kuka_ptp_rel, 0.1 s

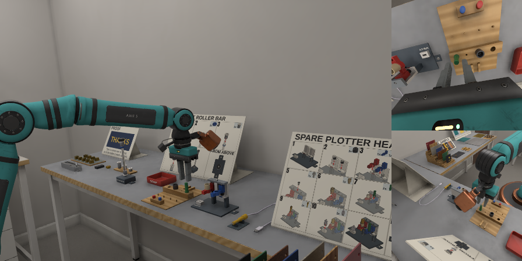R joints -1 15 87 0 78 -16, 811 8 84, 0 0 -100, -29 96 0, 26. Camera 286 -1141 491, 45 88 -18, 88 -46 -8

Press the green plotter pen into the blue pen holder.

PTP_REL {A1 0.03, A2 0.04, A3 0.28, A4 0.00, A5 -0.32, A6 -0.03}
